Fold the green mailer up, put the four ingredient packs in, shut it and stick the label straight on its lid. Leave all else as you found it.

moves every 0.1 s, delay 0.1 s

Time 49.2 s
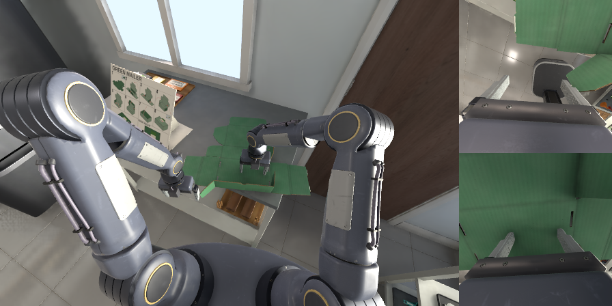C552 R523673361500600501599500489090e560563316 L452670331500600500599500489110e439539304 E508552

L499501542
L503499542
L513499537
L526499531
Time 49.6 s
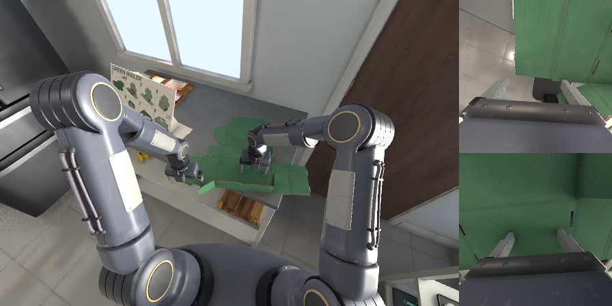C552 R523673361500600500599500489090e560563315 L455671350500600500599500489110e441546313 E508552

L534499524
L540499515
L541500505
L537500491
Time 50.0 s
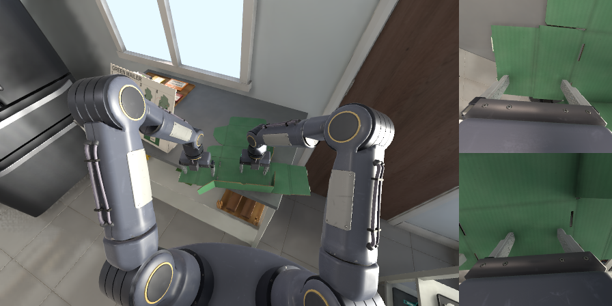C552 R523673361500600500599500489090e560563315 L467671358500600500599500489110e447549317 E508552

L530499479
L519499474
L511499476
L504500485
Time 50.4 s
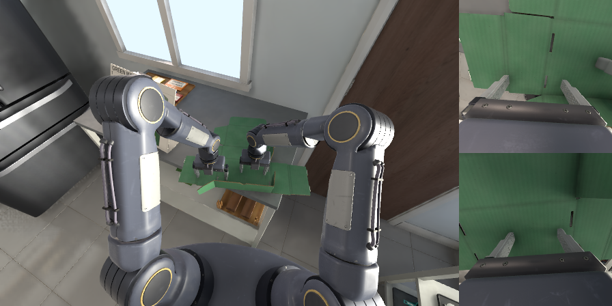C552 R523673361500600500599500489090e560563315 L480671352500600500599500489110e455547316 E508552

hold
hold
L499499502
L497499514
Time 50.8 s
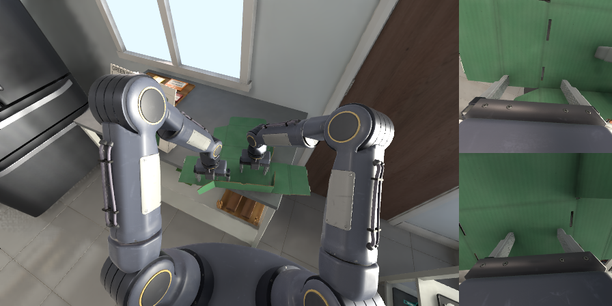C552 R523673361500600500599500489090e560563315 L481671348500600500599500489110e456546314 E508552

L494498528
L492496538
L490494541
L481494536
